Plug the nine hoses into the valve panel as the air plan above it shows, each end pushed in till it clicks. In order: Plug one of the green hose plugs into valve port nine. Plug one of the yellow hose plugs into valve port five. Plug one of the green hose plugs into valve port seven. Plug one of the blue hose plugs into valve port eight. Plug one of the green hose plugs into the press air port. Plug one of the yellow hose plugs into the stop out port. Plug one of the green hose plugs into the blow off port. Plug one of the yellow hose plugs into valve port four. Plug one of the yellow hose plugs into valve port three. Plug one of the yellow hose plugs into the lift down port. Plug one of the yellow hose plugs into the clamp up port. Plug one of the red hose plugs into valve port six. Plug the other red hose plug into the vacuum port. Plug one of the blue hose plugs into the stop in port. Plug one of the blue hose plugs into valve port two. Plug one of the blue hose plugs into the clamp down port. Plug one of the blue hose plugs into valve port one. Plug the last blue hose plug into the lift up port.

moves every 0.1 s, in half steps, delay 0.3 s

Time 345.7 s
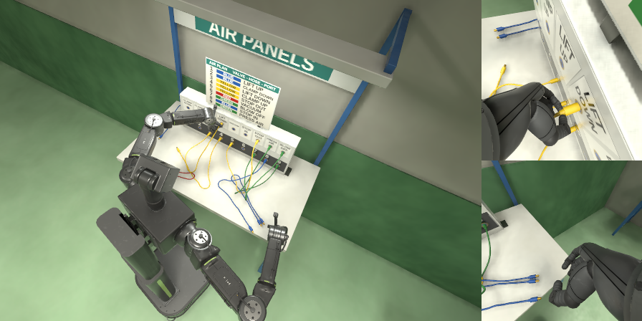C554 R571799366467580550593537503014t514521590i514558591m505537562r491534556l482533550e534754271 L498806526576562516564431467003t514472589i515450591m505463557r492465550l482466546e414756476

R509558512501504489500 L444480445t500499499i500501500m500499502
R504532505 L434482426500506500500
R500514500 L424482418501512503500
L410480427503526506500
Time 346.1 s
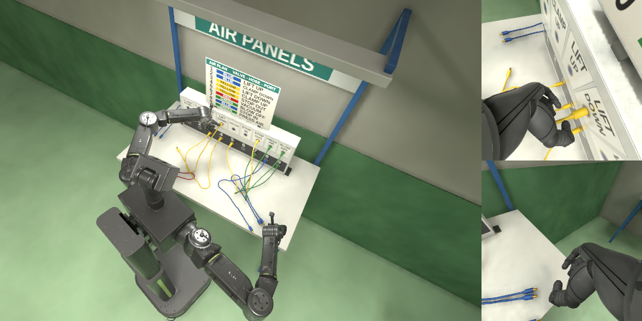C554 R575812372478582552597525500014t514521590i514558591m505537562r491534556l482533550e540756276 L492802523577562517563431466015t514480591i514441591m505464561r492466555l482467550e407753476

R498500499501500498500 L395478441506538510500
L381482454508552514500
L372488458512562516500
L369494459515568515500
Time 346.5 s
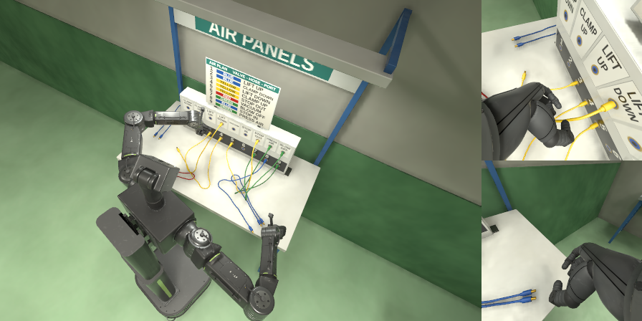C554 R575815372480583553597524499014t514521590i514558591m505537562r491534556l482533550e541757278 L479799511577563512561432459014t514479590i514442591m505463562r492466556l482467550e391752475

L369498456517570514500
L374498450518570513500
R498498499 L378498443519568511500
L389496440520566509500
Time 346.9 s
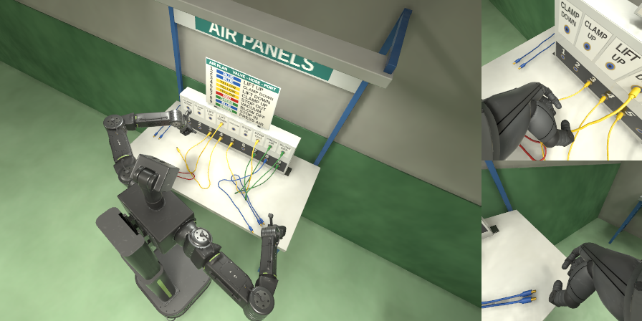C554 R575815372480582553597524499014t514521590i514558591m505537562r491534556l482533550e541757278 L458797503572569491548441435014t514479590i514442591m505463562r492466556l482467550e370754467

L401496440518562508500e417530410
L424496448515550506500e440526427
L447496459510538503500e458526444
L470496476e480512470
